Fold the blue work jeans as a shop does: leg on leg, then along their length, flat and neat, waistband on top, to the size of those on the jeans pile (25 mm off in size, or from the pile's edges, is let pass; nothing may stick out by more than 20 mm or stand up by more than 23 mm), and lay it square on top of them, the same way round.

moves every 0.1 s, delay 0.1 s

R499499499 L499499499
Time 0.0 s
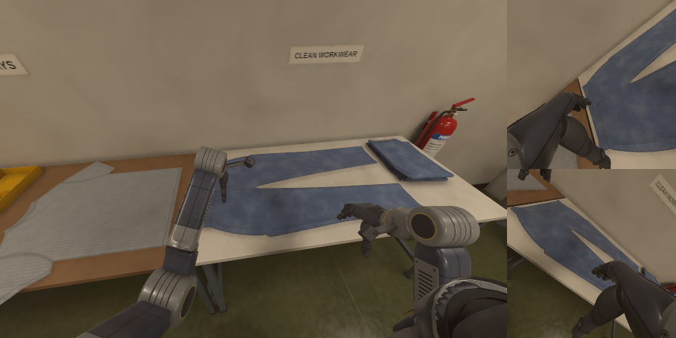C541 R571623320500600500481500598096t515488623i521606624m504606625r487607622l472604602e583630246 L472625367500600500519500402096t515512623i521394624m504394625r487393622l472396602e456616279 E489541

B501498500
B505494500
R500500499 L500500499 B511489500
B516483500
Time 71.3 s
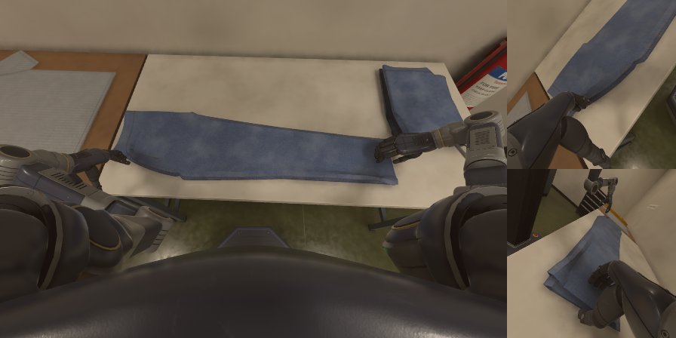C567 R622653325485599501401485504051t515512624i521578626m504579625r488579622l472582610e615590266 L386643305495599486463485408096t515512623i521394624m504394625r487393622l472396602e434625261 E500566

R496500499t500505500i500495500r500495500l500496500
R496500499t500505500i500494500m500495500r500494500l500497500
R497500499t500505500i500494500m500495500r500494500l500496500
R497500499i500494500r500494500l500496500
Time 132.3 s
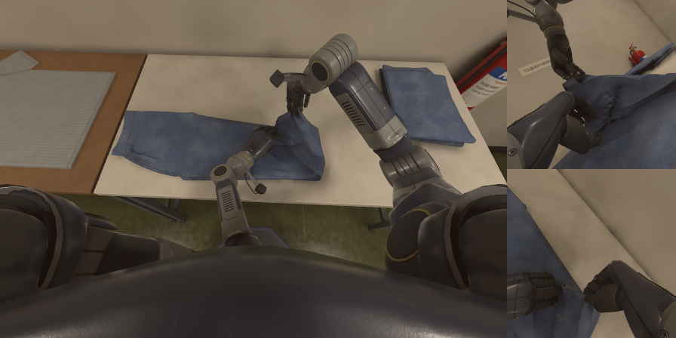C567 R531618350504598483480518596000t513541625i522552626m501551625r487547622l472549609e590599291 L519646338546570554455571446028t515475624i521431626m504431625r488430622l472429609e503603231 E500566

L499499499
hold
Lt500495500i500505500m500504500r500505500l501505500
Lt500494500i500506500m500505500
Li500506500m500505500r500506500l500505500
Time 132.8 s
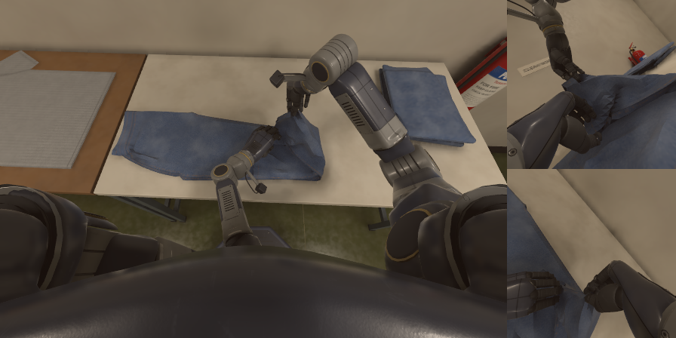C567 R531618350504598483480518596000t513541625i522552626m501551625r487547622l472549609e590599291 L519646338546571554455571446024t515473624i521434626m504433625r488432622l472431609e503603231 E500566

Lt500495500i500506500m500505500r500506500l500505500
Lt500496500i500506500m500505500r500506500l500505500
Lt500496500i500506500m500505500r500506500l500505500
Lt500496500i500507500m500505500r500506500l500505500
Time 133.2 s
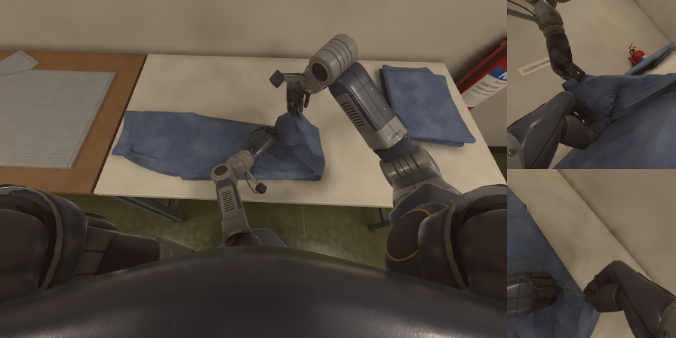C567 R531618350504598483480518596000t513541625i522552626m501551625r487547622l472549609e590599291 L519646338546571554455571446010t515466624i521442626m504440625r488441622l472438609e503603231 E500566

Lt500495500i500507500m500505500r500506500l500505500
Lt500495500i500507499m500505500r500506500l500505500
Lt500495500i500507499m500506500r500506500l500505500
Lt500495500i500506499m500506500r500506500l500505500
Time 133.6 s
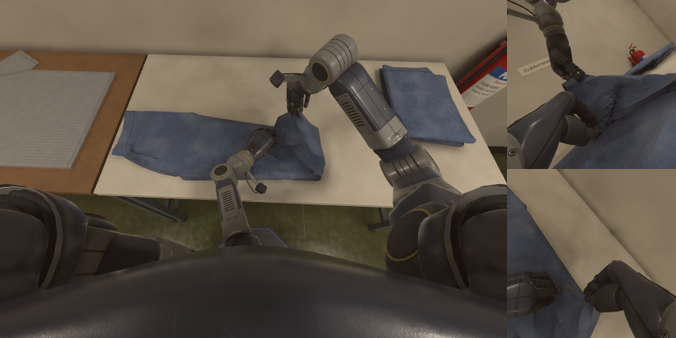C567 R531618350504598483480518596000t513541625i522552626m501551625r487547622l472549609e590599291 L519646338546571554455571446000t515462625i521449626m504445626r488447622l472443609e503603231 E500566

Lt500494500m500506500r500505499l500505500
Lt500493500m500506500l500505500
Lt500492499l501504500
Lt501489496i499506498m500503498r500501500
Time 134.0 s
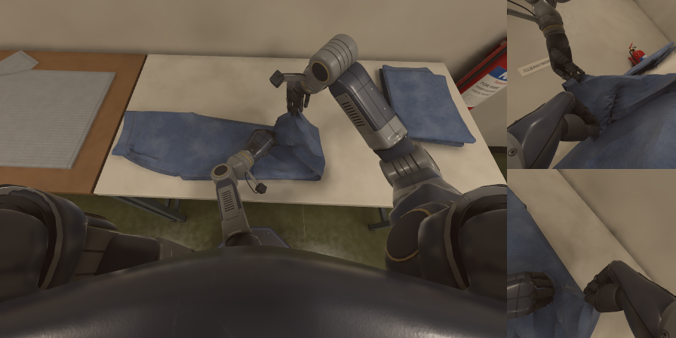C567 R531618350504598483480518596000t513541625i522552626m501551625r487547622l472549609e590599291 L519646338546571554455571446000t514460626i522451625m504452626r488452621l472449609e503603231 E500566

Lt503472489i498514494m501507496
Lt505460480i497521490m501511493
Lt506458478i497522488
hold
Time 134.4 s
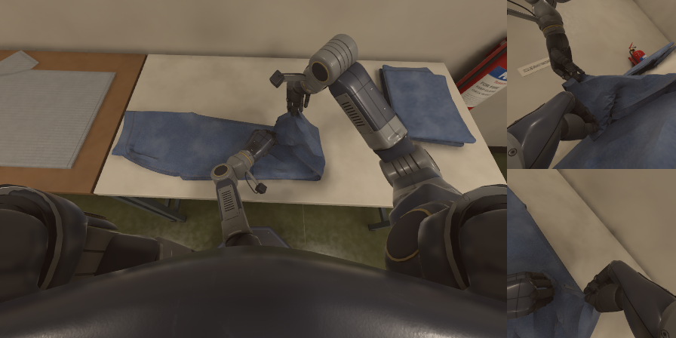C567 R531618350504598483480518596000t513541625i522552626m501551625r487547622l472549609e590599291 L519646338546571554455571446000t514456625i521450625m505452626r488453621l473451609e503603231 E500566

L499500499
Lt506463479i496523488m501512493
L499500499
L499500499
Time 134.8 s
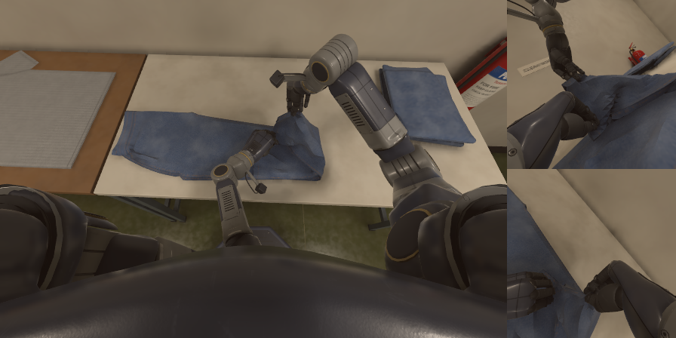C567 R531618350504598483480518596000t513541625i522552626m501551625r487547622l472549609e590599291 L519646338546571554455571446000t513452624i522450626m503452626r488453621l473451609e503603231 E500566

Lt507468481m503511494
L499501499
hold
Li496522489m501512493
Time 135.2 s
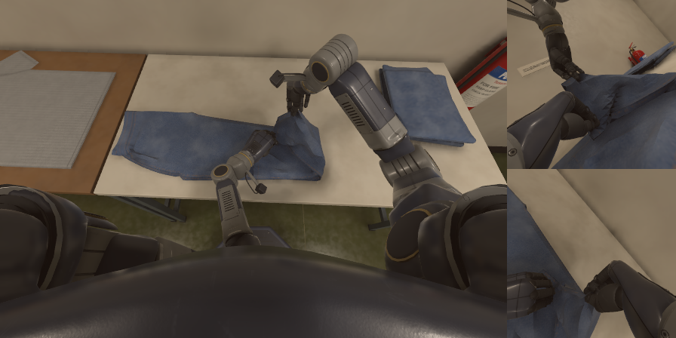C567 R531618350504598483480518596000t513541625i522552626m501551625r487547622l472549609e590599291 L519647338546571554455571446000t514449623i522451625m505451626r488453621l473451609e503603231 E500566

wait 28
R498501500 Lt506468482
R497503500499500500500 L498500498499500501500t504481490i498509496m500503497r499493501l498494501
R495506500 L497499497t502508500i499493500m499488500r499482502l498486501
R494508500498501500500 L497498496498500501500t502522501i499483500m499477500r500473502l499477501
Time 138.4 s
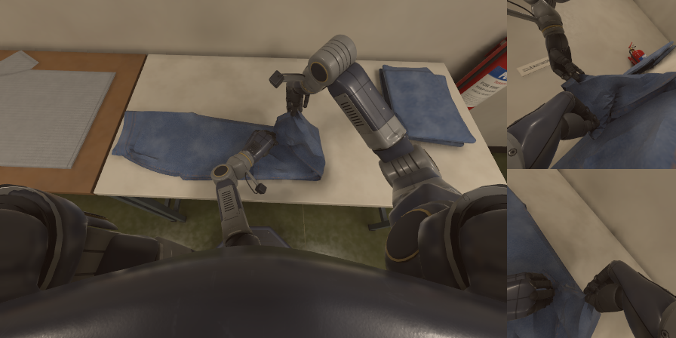C567 R531619350504598482480518596000t513541625i522552626m501551625r487547622l472549609e589599291 L519647338545571554454570446000t514450623i522451625m505451626r487452622l473450609e503603231 E500566

R493511500498502499500 L497498496498500502500t501529502i499480500m500480500r500481500l501480499
R492512501498502499500 L497498495497500503500t501526503m500486500r501490498
R492513501497501499500 L496498495497500503500t499514501i499490500m500494500r501497498l501494499
R492513501497501500500 L496498495497500502500t500506500m500497500
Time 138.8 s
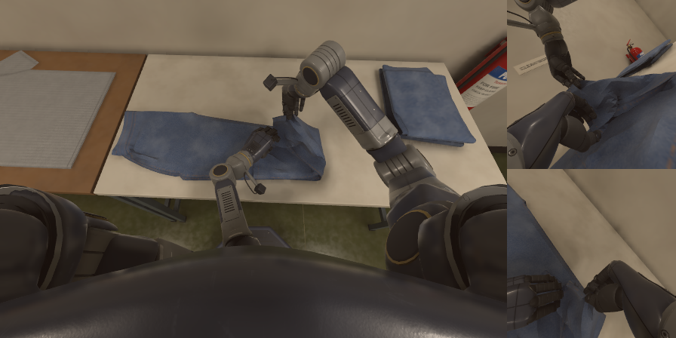C567 R528623351504598479482522596000t513541625i522552626m501551625r487547622l472549609e587600292 L518646337543574551452567443028t515474624i522431626m504430626r487428622l472427609e503602229 E500566

R491513501498502500500 L496498495497500502500e504495500
R492513501498502499500 L496498495498500502500
R492513501497501499500 L496498495498500502500
R492513501497501500500e495499505 L497498495497500503500
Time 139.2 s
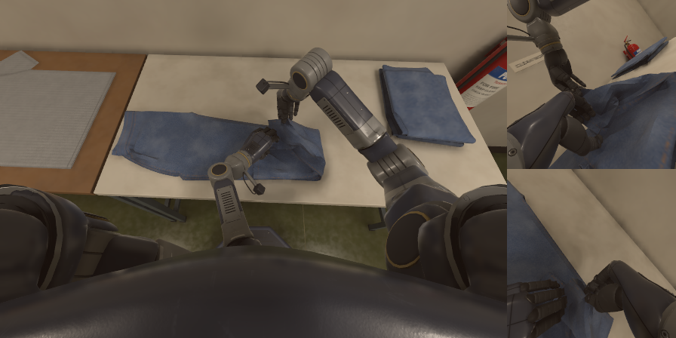C567 R525630352504597475484526595000t513541625i522552626m501551625r487547622l472549609e584601293 L516646335540578548450563440037t515479624i521427626m504427626r488427621l472425609e505600229 E500566

R492511501498502500500 L497498496497500502500
R494509500498502499500 L497498496498500502500
R495507500
R496504500 L499499498499500501500
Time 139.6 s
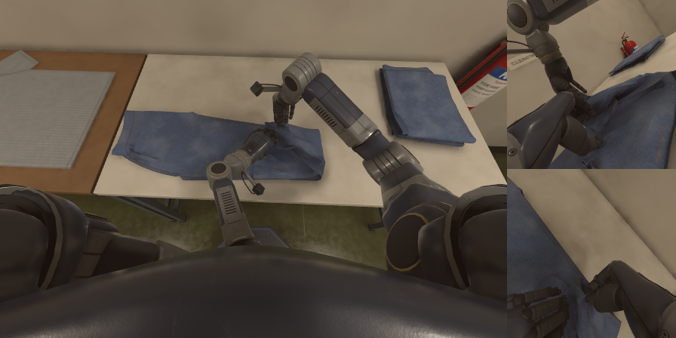C567 R522635352504595470487530594000t513541625i522552626m501551625r487547622l472549609e581601294 L515645333537581545448558438037t515479624i521427626m504427626r488427621l472425609e506599228 E500566

hold
hold
hold
hold
L501499500499499501500
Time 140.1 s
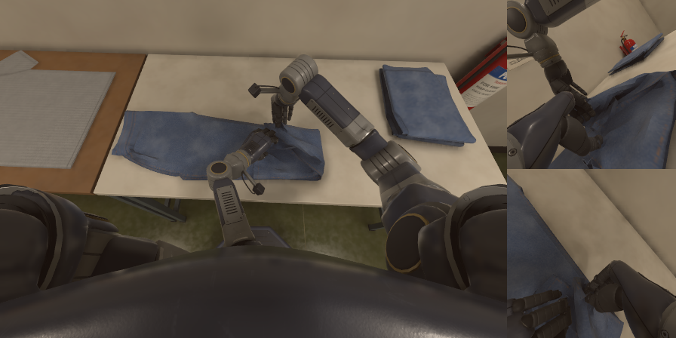C567 R522636352504595470487530594000t513541625i522552626m501551625r487547622l472549609e581601295 L515645333537582544447557437037t515479624i521427626m504427626r488427621l472425609e506598228 E500566

L504499502497499502500
L505498503496499502500
L505498504496498503500
R499500499499500500500 L505499504496498503500e504495502
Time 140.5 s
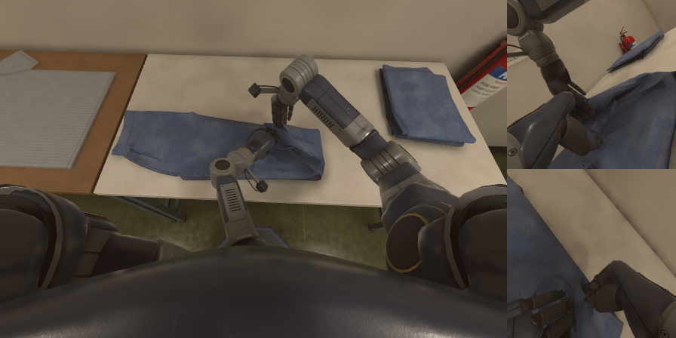C567 R522636352504595470487530594000t513541625i522552626m501551625r487547622l472549609e581601295 L516645334534584541447554435037t515479624i521427626m504427626r488427621l472425609e508596229 E500566

L505499503496498503500e502497501
R499499499 L504499502496498504500e502497501
L503500502496498503500e503497502
L502502502496498503500e503497503
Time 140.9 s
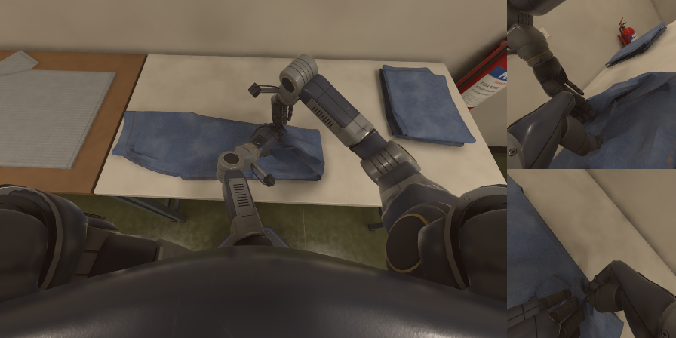C567 R522636352504595469487531594000t513541625i522552626m501551625r487547622l472549609e581601295 L519645335528589536446546430037t515479624i521427626m504427626r488427621l472425609e509594229 E500566

L502504502496498503500e502498503
L501505501497498503500e500500502
L500505500498498502500e498503500
L500503499499499501500e497504500
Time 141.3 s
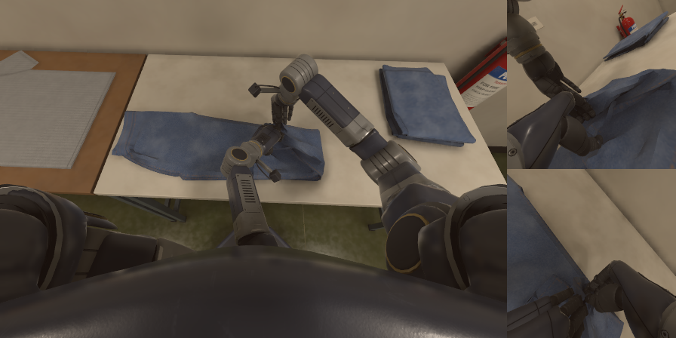C567 R522636352504595469487531594000t513541625i522552626m501551625r487547622l472549609e581601295 L519647336523592532446539425037t515479624i521427626m504427626r488427621l472425609e510594230 E500566

L500501499e498503500
Le499502501
hold
hold
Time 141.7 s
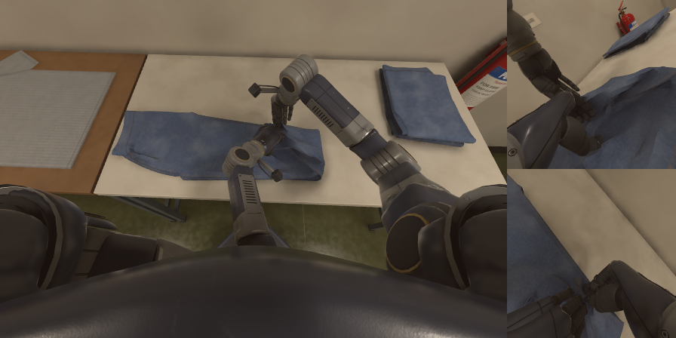C567 R522636352504595469487531594000t513541625i522552626m501551625r487547622l472549609e581601295 L520648336522592531447538424037t515479624i521427626m504427626r488427621l472425609e509595230 E500566

L499500499t500495500i500505500m500505500r500504500l500504500e498503501
L499501499499500500500t500494500m500506500e495506500
Lt500494500i500506500r500505500l500504500e494508499
L500500500t500495500i500506500m500506500r500505500l500505500
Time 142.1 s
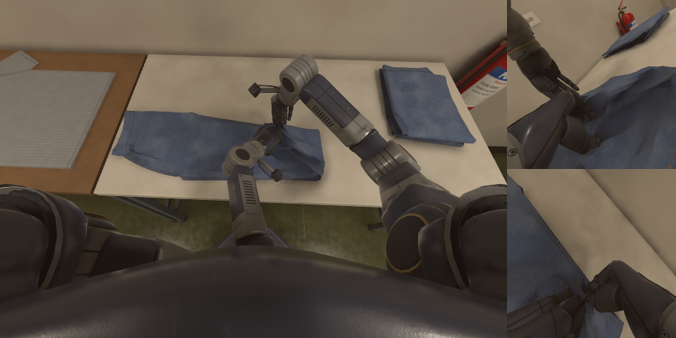C567 R522636352504595469487531594000t513541625i522552626m501551625r487547622l472549609e581601295 L520649336522593530447537424029t515475625i521431626m504432626r488430621l472428609e508596229 E500566

L500501500t500496500i500506500m500506500l500505500
Lt500496500i500506500m500506500r500504500l500505500
L499501499t500496500i500506500m500506500r500504500l500506500
Lt500496500i500506500m500506500r500504500l501506500
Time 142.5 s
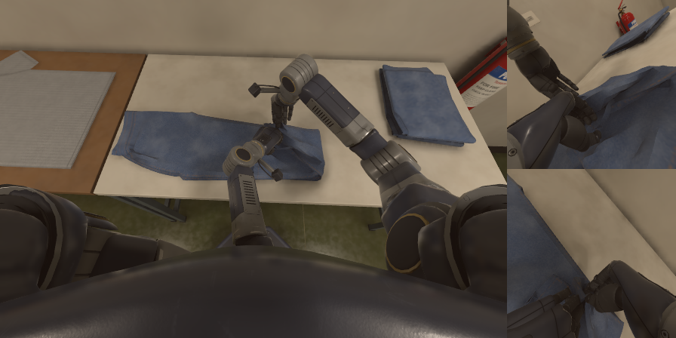C567 R522636352504595469487531594000t513541625i522552626m501551625r487547622l472549609e581601295 L520649336522593530447537424016t515470625i521439626m504439626r488436621l472434609e507597229 E500566

L500501500t500495500i500506500m500506500r500504500l501506500
L500501500t500495500i500506500m500506500r500504500l500506500
Lt500495500i500506500m500506500r500504500l500506500
L499501500t500495499i500507499m500506499r500505500l500506500
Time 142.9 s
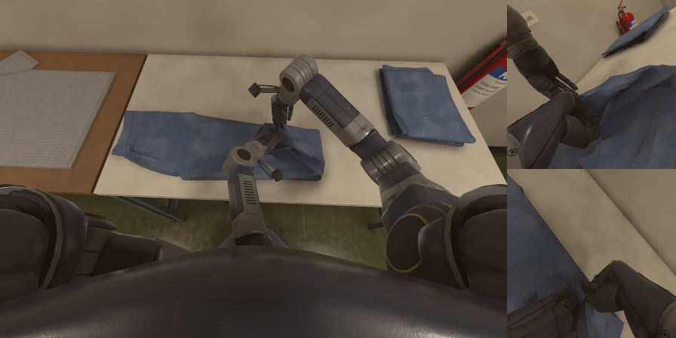C567 R522636352504595469487531594000t513541625i522552626m501551625r487547622l472549609e581601295 L520650337522593530447537424005t515465625i521445626m504445626r488440621l472441610e507598229 E500566

Lt500495500i500507499m500506500r500505500l500506500
Lt499495500i500506499m500505500r500505500l500506500
L499500499m500504500r500505500l500506500
Lt500492499r500505500
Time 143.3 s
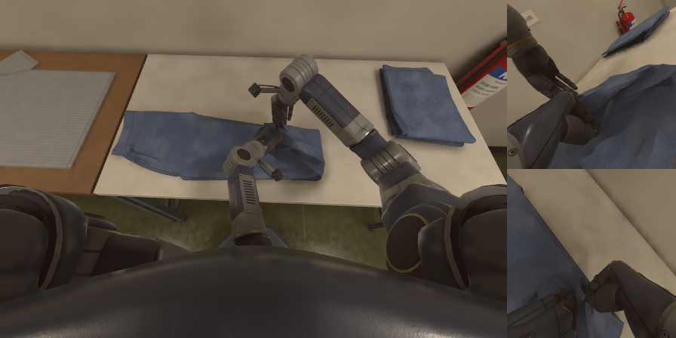C567 R522636352504595469487531594000t513541625i522552626m501551625r487547622l472549609e581601295 L520650337522593530447537424000t515463625i521451625m504451627r488446622l472448610e507598230 E500566

Lt500491499r500505500
Lt500492499r500505500
Lt501483494i499506498m501506497
Lt503470485i498514494m501510494
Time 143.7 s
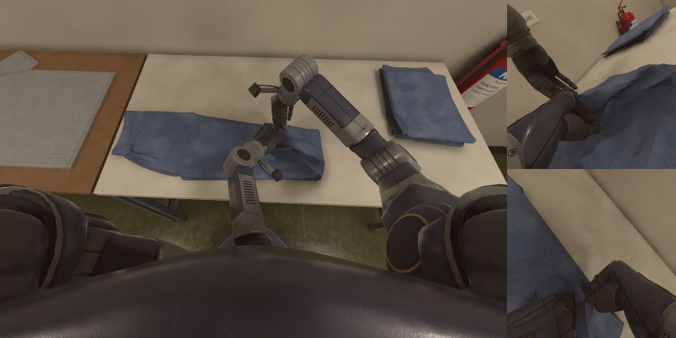C567 R522636352504595469487531594000t513541625i522552626m501551625r487547622l472549609e581601295 L520650337522593530447537424000t515460626i521451625m504451627r488452622l472452610e507598230 E500566

Lt505458477i497521489m501513492
hold
Lt506466481i495520490
hold
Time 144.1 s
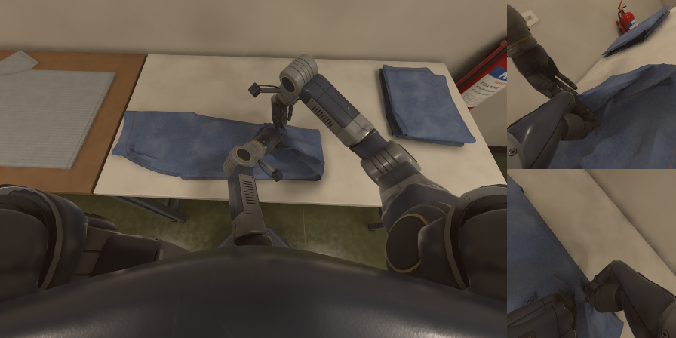C567 R522636352504595469487531594000t513541625i522552626m501551625r487547622l472549609e581601295 L520650337522593530447537424000t515449622i523452625m505453625r488453622l472452610e507598230 E500566

hold
hold
Le493507498
Le483519495
Le475525494
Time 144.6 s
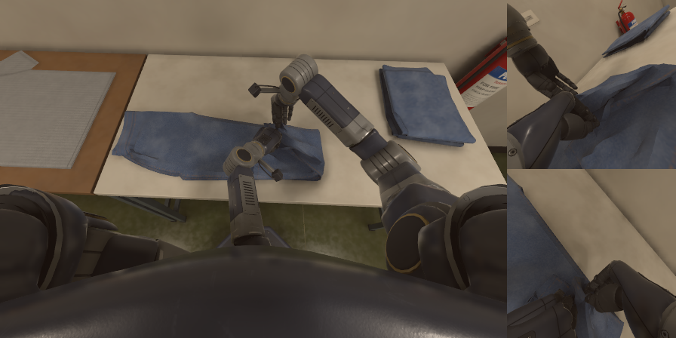C567 R522636352504595469487531594000t513541625i522552626m501551625r487547622l472549609e581601295 L520650337522593530447537424000t514449622i522451625m505453625r488453622l472452610e503602228 E500566

Le472526495
Le470525497
Le469524499
Le469522502
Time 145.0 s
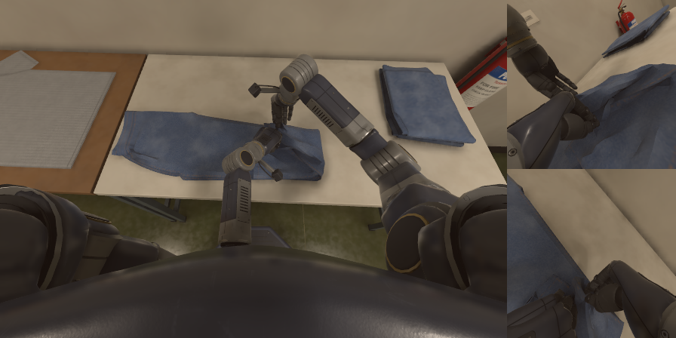C567 R522636352504595469487531594000t513541625i522552626m501551625r487547622l472549609e581601295 L520650337522593530447537424000t514449622i522451625m505453625r488453622l472452610e490613226 E500566

Le474517502
L499498498501500500500
L498496497502501499500e490505498
L497494495503501498500e485507497
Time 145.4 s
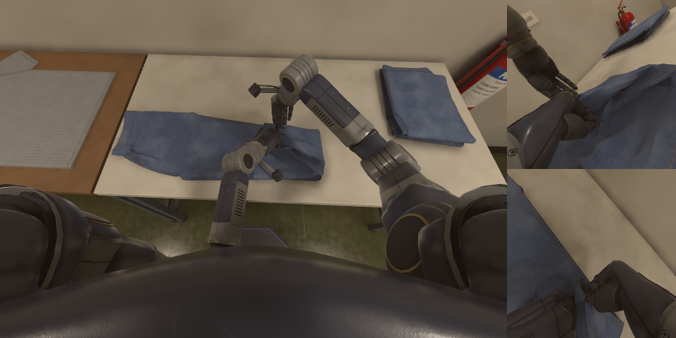C567 R522636352504595469487531594000t513541625i522552626m501551625r487547622l472549609e581601295 L520650337522593531447538424000t514449622i522451625m505453625r488453622l472452610e484617226 E500566

L496493493503501498500e482507495
L496493492503501498500
L495493491504502497500
L495495490504502497500e479506493
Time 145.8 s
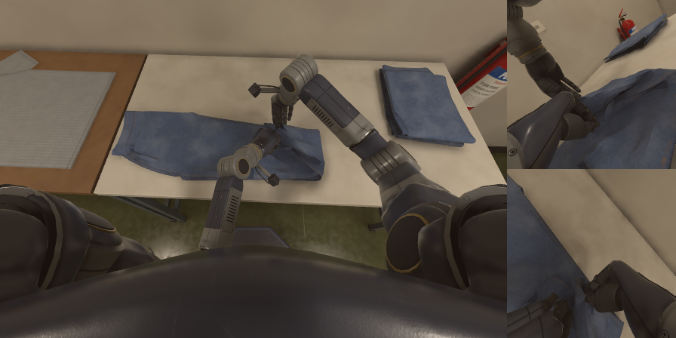C567 R522636352504595469487531594000t513541625i522552626m501551625r487547622l472549609e581601295 L519647334525590535447543427000t514449622i522451625m505453625r488453622l472452610e477620224 E500566

L495495489503502498500t501507502i499500500m499498500r500498500l500499500e478506494
L495496488503503498500t501508502i499498500m499496500r500496500l500496500e480504493
L495496488503503497500i499499500e484501491
L496497487503503497500e489499490
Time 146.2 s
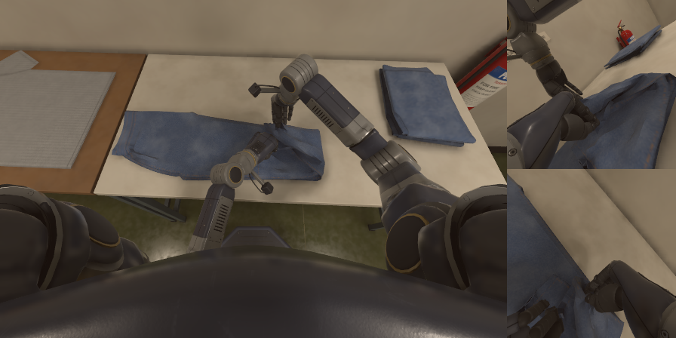C567 R522636352504595469487531594000t513541625i522552626m501551625r487547622l472549609e581601295 L517645330530587539446549432000t513451623i522450626m504452624r488451622l472450610e468622220 E500566

L496498488t501501500i500502500m500498501e493498490
L496499492501501499500t501503500i501501500e496498493
L498500495t500505500i501499500m499497501
Lm499497501
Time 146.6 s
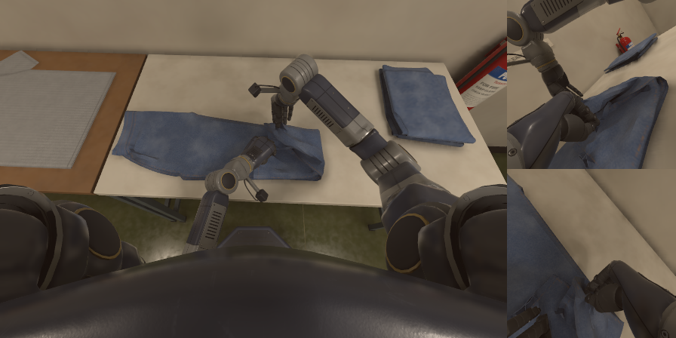C567 R522636352504595469487531594000t513541625i522552626m501551625r487547622l472549609e581601295 L516644326534585540445553435000t514451622i523450626m504452624r488449622l472448610e464621216 E500566

L499500499t499506500i500499500m499497502
Lt499504500
Li501498500
Lt499505501i502495502m498494503r500499500l500498500
R500499500 L500499499500500501500t498513502i503489503m497488503r499492501l499492500
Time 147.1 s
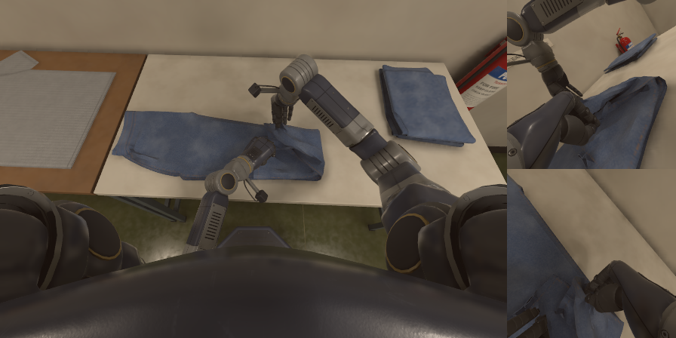C567 R522636352504595469487531594000t513541625i522552626m501551625r487547622l472549609e581601295 L516644326534585540445552435000t513453620i523452625m503453624r488449622l472448610e464621215 E500566

R500499501499501500500 L500498500498500502500t498523502i503480504m498480504r499484500l500484500
R500500503498501500500 L500496500496500503500t498525501i502479502m498483502r500486500l500484500
R500501505497501500500 L500495501495499504500t500516500i501483501m499486501r500492500l501488500
R501502506497501499500 L501495502494499505500t501507500i499491499m499491500r501495500l501494499
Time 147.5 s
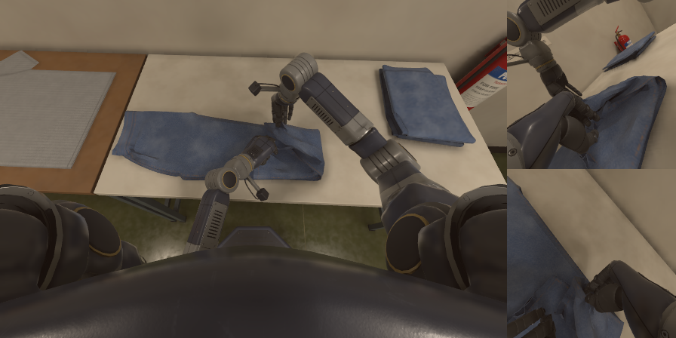C567 R522636353504595468488533594000t513541624i522552626m501551625r487547622l472549609e580601296 L516644326531587537444549433020t511472622i525437629m501436627r487436622l472434610e466621216 E500566

R501502506497501499500 L501495503494499505500t502501501i499494499r500496500
R501503506497501500500 L500496504493499506500i497500498
R501503506496501500500 L500497504493498506500l500499500
R501504506496501499500 L500498505493498506500t501499501i498502499
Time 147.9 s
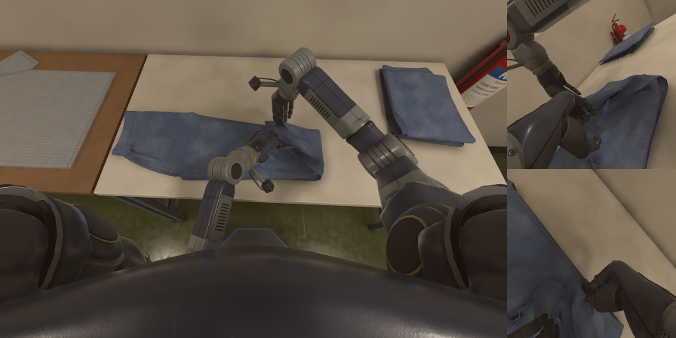C567 R523638356504592462489538592000t513541624i522552626m501551625r487547622l472549609e578598299 L516642328522594528441535427036t513478623i524428627m500427627r487431622l473428609e470622224 E500566

R501504506497501499500 L502499505493499505500t501499501
R502505507497501500500t507539479 L502500506493498505500
R502506506496501500500 L503499507493498505500i499501499
R501507505496501500500 L504499508493498505500t501499500
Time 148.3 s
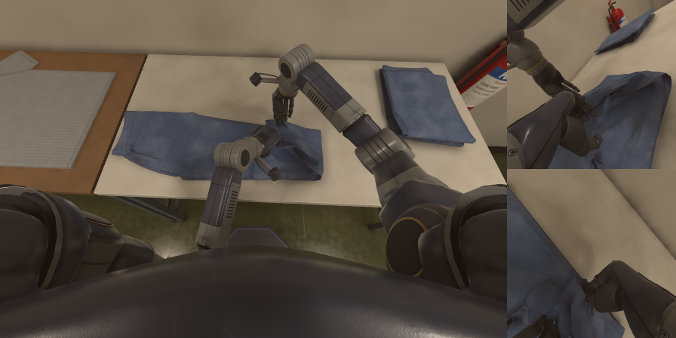C567 R523640359504590457491543590000t513541624i522552626m501551625r487547622l472549609e576597301 L516642330514597518441523423034t514477624i522429626m500427627r487430622l472427609e476621229 E500566

R502507505497501499500 L504500509494498505500
R501506504497501499500 L504500508495499504500
R500505503 L503500505496499503500
R500503502499500500500 L501500503498499502500
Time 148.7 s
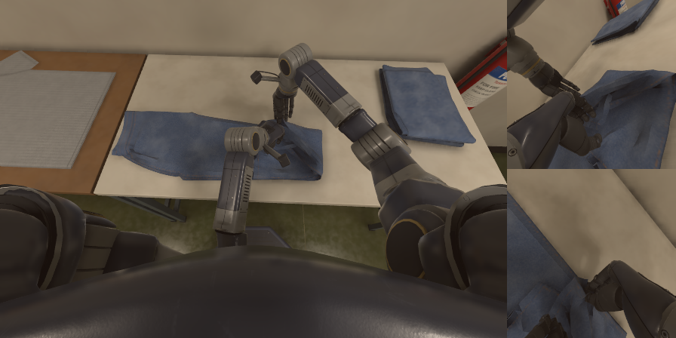C567 R524643361504587452492548587000t513542625i522552626m501551625r487547622l472549609e573595303 L518642333506599509442511419033t514477624i521430625m500427627r487430622l472427609e488616236 E500566

R500501500499500500500 L501499502499499501500
hold
hold
hold
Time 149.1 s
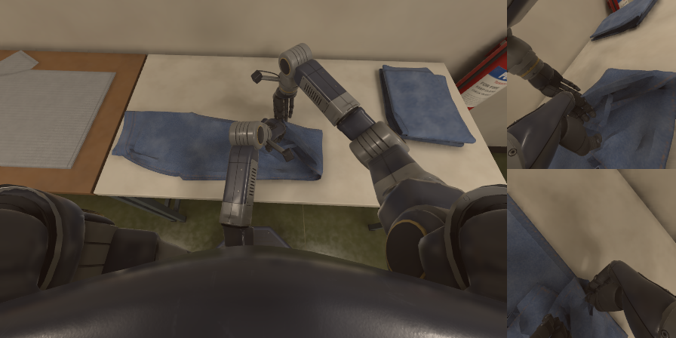C567 R524644362504587450493550586000t513542625i522552626m501551625r487547622l472549609e573595303 L519643334504600506443507418033t514477624i521430625m500427627r487430622l472427609e491615238 E500566

L499500499
L500501501
L502502503
L502503503
L502503503
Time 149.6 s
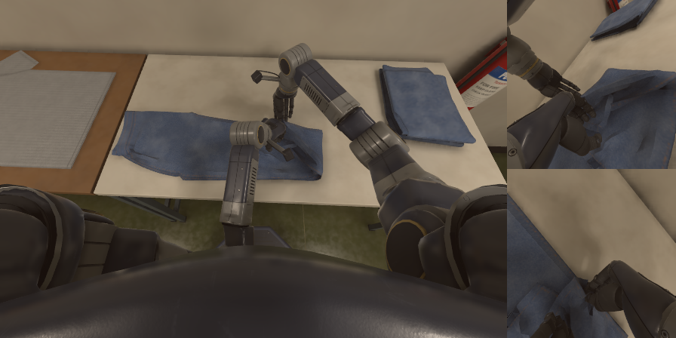C567 R524644362504587450493550586000t513542625i522552626m501551625r487547622l472549609e573595303 L519643336504600506443508418033t514477624i521430625m500427627r487430622l472427609e492614239 E500566

L502503503
L501503503
L501503502
L501503502500500500500
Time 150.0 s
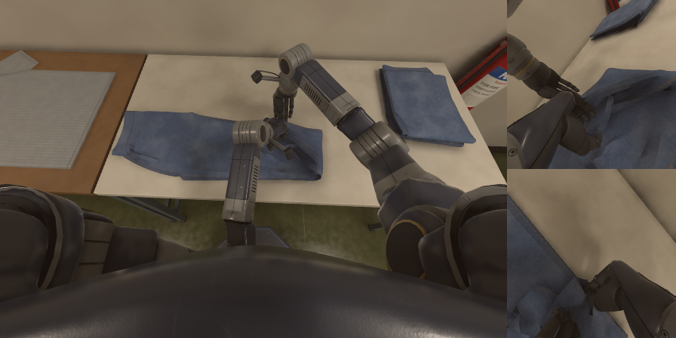C567 R524644362504587450493550586000t513542625i522552626m501551625r487547622l472549609e573595303 L520645337504600506443507418033t514477624i521430625m500427627r487430622l472427609e492614240 E500566

L500504501
L500504500
L499504499
L499504499
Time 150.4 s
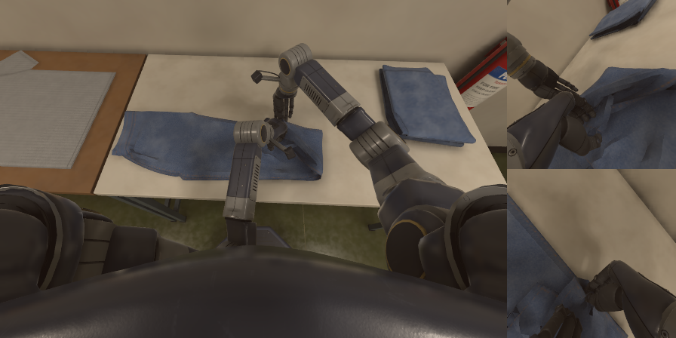C567 R524644362504587450493550586000t513542625i522552626m501551625r487547622l472549609e573595303 L521647338504600506443507418033t514477624i521430625m500427627r487430622l472427609e492614240 E500566

L499504499
L499504499m501501499
L499505499
L500505499m501502499
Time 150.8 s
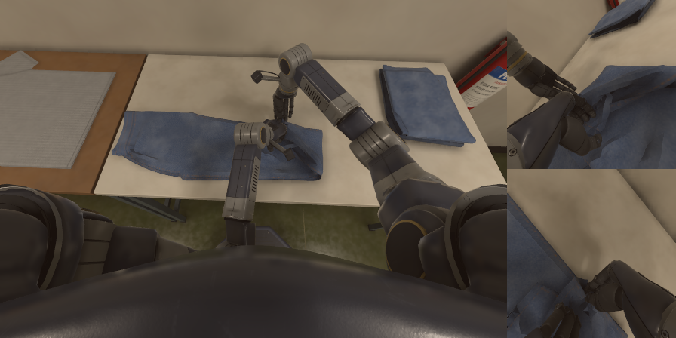C567 R524644362504587450493550586000t513542625i522552626m501551625r487547622l472549609e573595303 L520649338504600506443507418033t514477624i521430625m501427627r487430622l472427609e491615240 E500566

L500505499
L499505499m502501499
L499505499m502501499
L499505499m503501499
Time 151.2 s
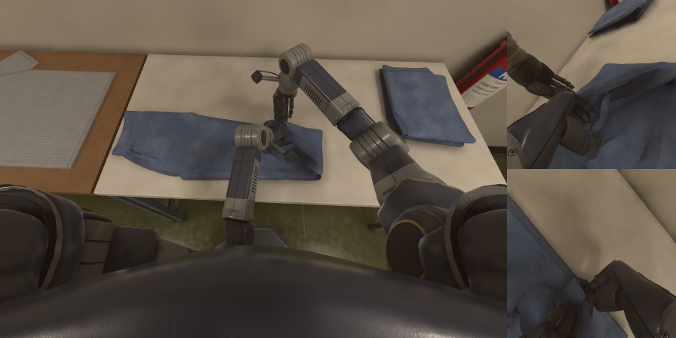C567 R524644362504587450493550586000t513542625i522552626m501551625r487547622l472549609e573595303 L521651338504600506443507418032t514477624i521430625m502429626r487430622l472427609e490615240 E500566

L499506499t501501500m502502499l500501500
L499499499t501497500i499502500m501503499r500505500l500506500
Lt501492499i499504499m500504499
Lt501490498i500505499
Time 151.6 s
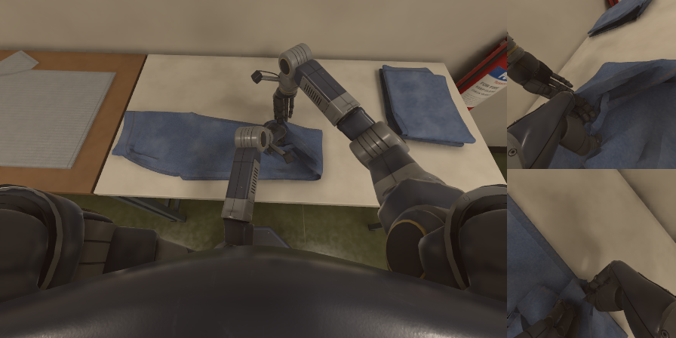C567 R524644362504587450493550586000t513542625i522552626m501551625r487547622l472549609e573595303 L521652338504600506443508418030t515476624i521431625m504430625r487432622l472431609e491615240 E500566

Lt501491498i500505499m500503499r500503500l500502500
Lt500494499m500503500l500502500
Lm500503500r500502500
Lt500499500r500502500l500502500
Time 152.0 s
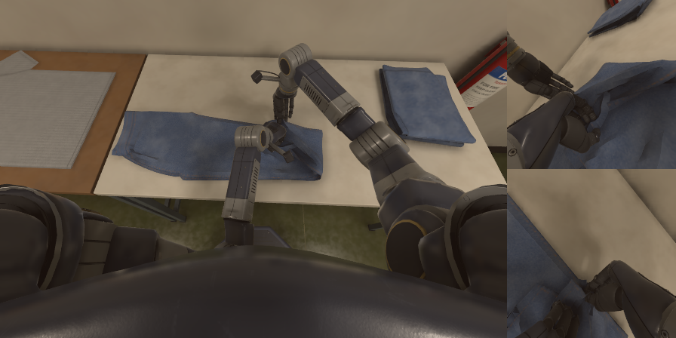C567 R524644362504587450493550586000t513542625i522552626m501551625r487547622l472549609e573595303 L521652338504600506443507418016t516466622i521436624m504433625r487436622l472435609e490615240 E500566

Lt500501501m500502500r500503500l500502500
Lt500503501i500500501l500502500
Lt500499500i500502500m500503500
L499501498t501486495i500508498m500506498r500502499l500502500
L498502498t503473489i500515495m500510497r500502499
L498502498t503472486i499516494m501510496r501503499l500502500
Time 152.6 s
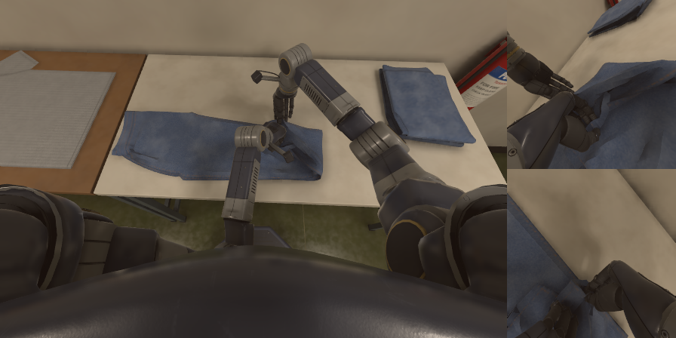C567 R524644362504587450493550586000t513542625i522552626m501551625r487547622l472549609e573595303 L521652338504600506443507418012t516464622i521439624m504436625r487438622l472437609e490615240 E500566

L498501497t503479490i499513495m501508498l500502500
L498501497i499515495r500503500l500503500
L499502498t503480489m500507498r500503500
L499502498t503479489i500517494m500508498r500503500l501503500
